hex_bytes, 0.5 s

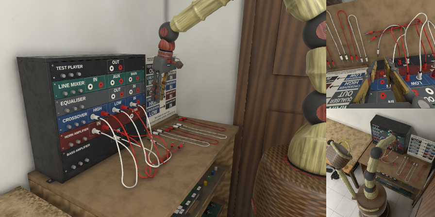R -20 213 975, -15 98 12, -61 0 -79, 25. Base. Camera 461, 0 27 96, 100 0 0

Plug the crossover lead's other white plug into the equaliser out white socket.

74973AE3C828800950CEA800800800
